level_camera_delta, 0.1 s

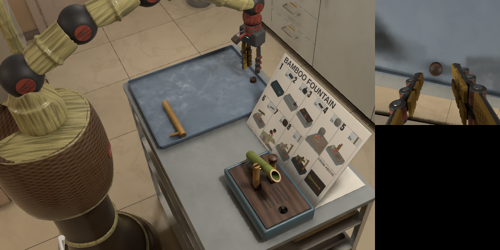R 136 1053 1305, -1 100 0, -61 0 79, 45. Base. Camera 1135, -8 72 69, 99 12 0

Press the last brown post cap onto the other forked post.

R500499497 B500500500
